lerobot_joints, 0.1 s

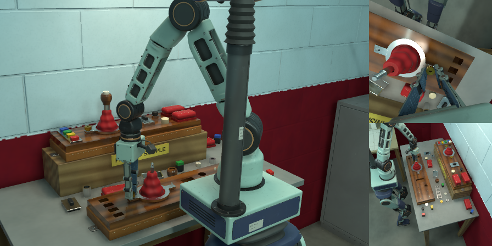R joints -40 22 -6 131 6 27 172, 320 204 98, 0 1 -100, -61 79 1, 24. Torso joints 399. Base. Camera -784 779 751, 77 -55 -32, -57 -82 3
{"j1.pos": -40.3, "j2.pos": 22.0, "j3.pos": -6.1, "j4.pos": 131.4, "j5.pos": 6.0, "j6.pos": 26.7, "j7.pos": 171.6, "grip.pos": 18, "t1.pos": 399.0, "forward.pos": 0.0, "left.pos": 0.0, "turn_left.pos": 0.0}

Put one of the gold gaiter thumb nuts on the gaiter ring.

{"j1.pos": -51.0, "j2.pos": 23.0, "j3.pos": -17.2, "j4.pos": 131.5, "j5.pos": 14.0, "j6.pos": 27.7, "j7.pos": 173.0, "grip.pos": 14, "t1.pos": 398.9, "forward.pos": 0.0, "left.pos": -0.1, "turn_left.pos": 0.0}
